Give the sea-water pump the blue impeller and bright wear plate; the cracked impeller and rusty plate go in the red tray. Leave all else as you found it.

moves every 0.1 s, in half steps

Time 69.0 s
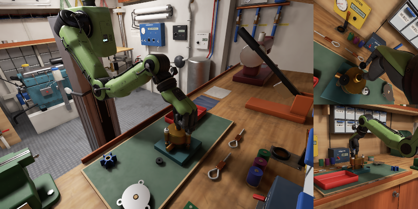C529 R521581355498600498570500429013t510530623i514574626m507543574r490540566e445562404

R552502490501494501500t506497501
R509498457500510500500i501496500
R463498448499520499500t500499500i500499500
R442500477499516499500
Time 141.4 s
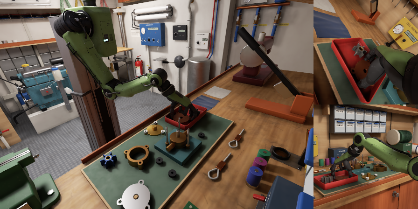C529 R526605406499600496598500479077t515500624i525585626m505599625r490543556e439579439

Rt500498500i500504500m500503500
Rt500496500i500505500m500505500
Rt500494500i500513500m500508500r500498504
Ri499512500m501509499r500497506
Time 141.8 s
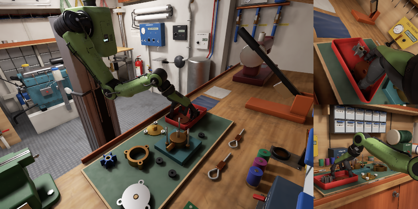C529 R526605406499600496598500478086t514496625i525594626m505601626r490542557e439579439

Rt501496500m501509499r500498507
Rt501495499m501509498r500500506
Rm500502499r500500504
Rt501502500i500499500m500499499
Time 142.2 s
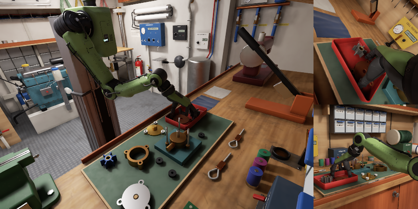C529 R526605406499600496598500478091t514496625i524601626m507603626r490540565e439579439

Rt501513502i499493501m499494500r500500498
Rt502525502i499487502m499488500r500500497
R500498500t500492498i500503499m500501499r500500501
R500490500t500486497i501508498
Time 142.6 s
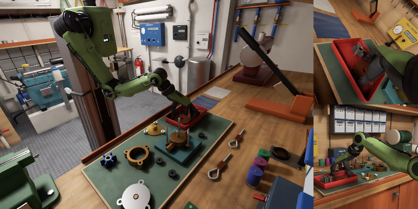C529 R526605406499600496598500478082t515501626i523596627m506599625r490540565e439579439

R500480500t500482496i501510498
R500464500t500494498i500503499
R497456497500502500500t501497499
R488444478500510500500
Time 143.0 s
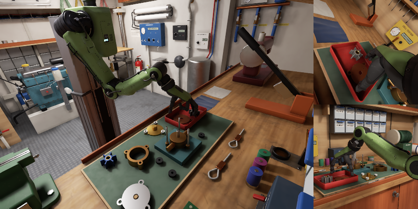C529 R525597405499600496597500478096t515491624i524602625m507602625r490540566e441578438

R479438454500518500500t500500501
R470438432501528501500t500501501m500500501
R465440420501534501500
R462442414500536500500
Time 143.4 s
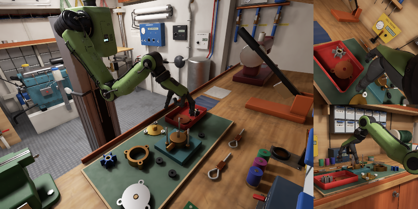C529 R519584391499600497591500458095t515492624i524602625m507602626r490540566e441576427

R462444414499536501500t500501500
R461458416499536501500
R462472414499538501500
R460488413500538500500
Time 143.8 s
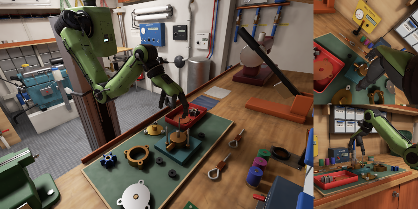C529 R511576373497600497576500435094t515492624i524602625m507602626r490540566e439571413

R459496411499538501500
R457502410499536501500
R459506409499536501500
R457522407499536501500
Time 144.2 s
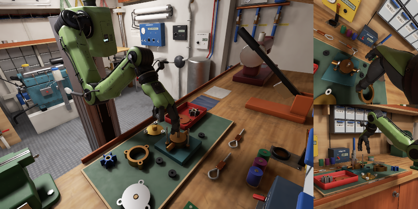C529 R503577355496600498556501417094t515492624i524602625m507602626r490540566e433568401

R457536407499534501500
R456542406497532500500
R457542407497530500500
R456544409499526501500
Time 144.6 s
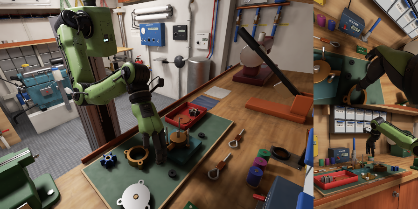C529 R494586335495600499535501406094t515492624i524602625m507602626r490540566e427564393

R457542410499524501500
R456542409497522500500
R456540411497520500500
R462536423499514501500
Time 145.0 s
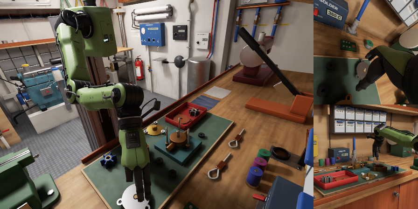C529 R485595316493600499520500402094t515492624i524602625m507602626r490540566e425559387

R470528441499510501500
R484514467
R494504489
hold
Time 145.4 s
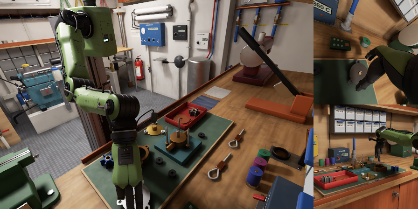C529 R482598310493600499517500402094t515492624i524602625m507602626r490540566e426556384

hold
hold
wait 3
R500500503
hold
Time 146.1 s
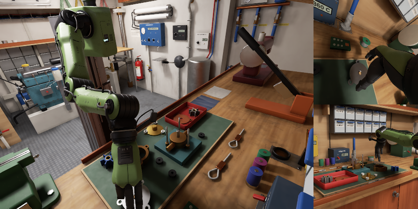C529 R482598310493600499517500402094t515492624i524602625m507602626r490540566e426556384

hold
R501500501
hold
R501502501
R496516502
R492530503
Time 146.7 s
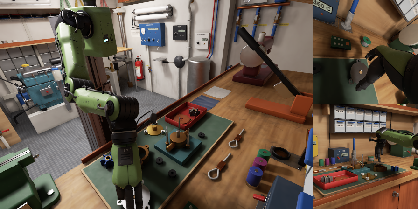C529 R482600311493600499517500402094t515492624i524602625m507602626r490540566e425557385

R503534503500498497500
R520526499501498493500
R534512496501500490500
R539504492501500490500
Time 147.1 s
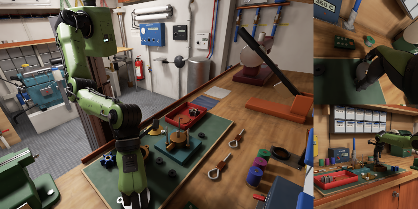C529 R486605310498600499518500402095t514492624i524602625m507602626r490540566e427557386

R535500491502500491500
R526498492501500493500
hold
hold
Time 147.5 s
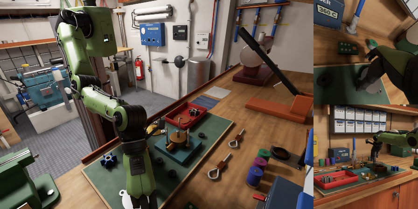C529 R491605309502600500518500402095t514492624i524602625m507602626r490540566e432554385

R500500500t501501501
Rt501500501
R500500500
hold
hold
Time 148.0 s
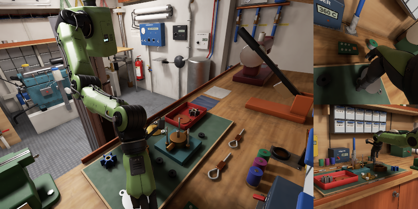C529 R491605309502600500518500402095t515492624i524602625m507602626r490540566e432554385

hold
hold
R501500499
hold
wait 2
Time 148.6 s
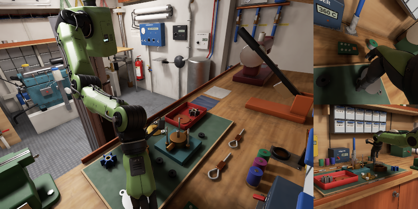C529 R491605309502600500518500402095t515492624i524602625m507602626r490540566e433554385

R490500508500500503500
R479500514499500504500
R471500514499500507500t500501500
R469498510499500507500
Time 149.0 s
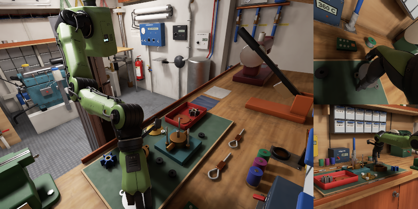C529 R487605311498600499518500402094t515493624i524602625m507602626r490540566e429557386

R475500504499500507500
R482502499500500506500
R490500499t500499500
hold
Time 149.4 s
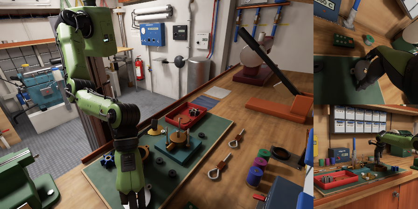C529 R483605311495600499518500402095t515492624i524602625m507602626r490540566e426558386

hold
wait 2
Rt500509500i500490500m500493499
Rt500513500i500487500m500489499
Rt500512500i500488500m500501500
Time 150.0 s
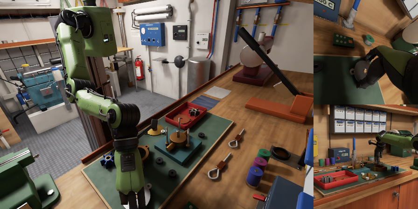C529 R483605311495600499518500402081t516498624i524592625m506597625r490540566e426558386

Rt500504501i500499501m500497501
Rt500516502i499496501m500489500r500500498
Rt500527500i498490501m500481499r500500497
Rt501531499i498488500m500480499r500500497
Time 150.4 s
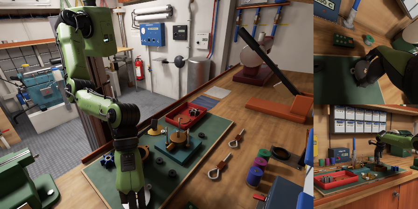C529 R483605311495600499518500402077t516501625i524588626m505598625r490540564e426558386

Rt500531498i498489500m501480499r500500497
Rt500531498i499493500m501478499r500500497
Rr500500497
Rr500501497
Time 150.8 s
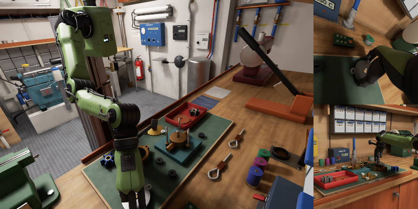C529 R483605311495600499518500402075t516502625i524585626m505598625r490540560e426558386

R499494499500500500500
R499482499m502478498r500501498
R508464510499498501500
R520444529500496500500r500501498
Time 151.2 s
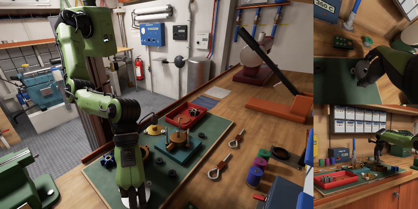C529 R484600312495600499519500402075t516502625i525585626m505599625r490542557e426558386

R534438549500490500500
R544438564500484500500
R550442573500480500500
R552442574501478499500
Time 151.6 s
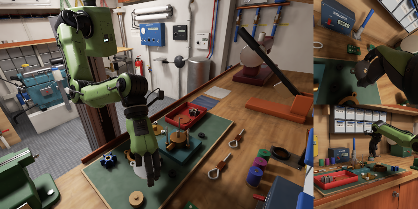C529 R493588325495600498530499405075t516502625i525585626m505599625r490542556e427560388

R552444574501476499500
R552446574500474500500
R553456578500470500500
R555470582501468501500
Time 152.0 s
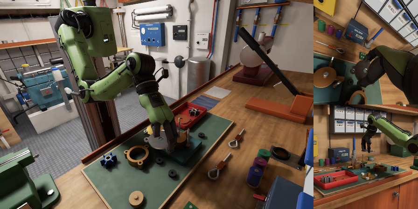C529 R504578341496600497549499413075t515502625i525585626m505599625r490542556e433562393

R556482584501466501500t499531497i497493499m502477498r500501500
R558490582501466499500
R552498577501468499500
R544506564500472500500
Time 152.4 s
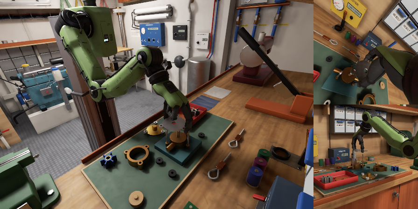C529 R514576357497600497568500427075t514502625i524585626m505599625r490543556e440564402

R530508544500480500500t501530498m502477498
R515504522
hold
hold
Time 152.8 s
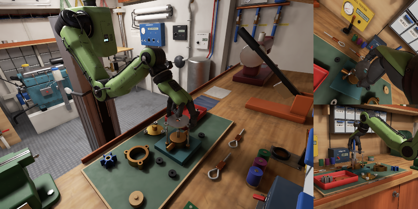C529 R517577361497600496572500431075t514502625i524585626m505599625r490543556e443565406

hold
hold
R500510503t502531498i497494500
R502520504501500499500
R500524503
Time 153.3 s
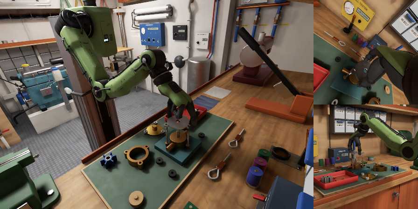C529 R517580362497600497572500431075t514502625i524585626m505599625r490543556e442566406

R501518501
hold
hold
R499498501
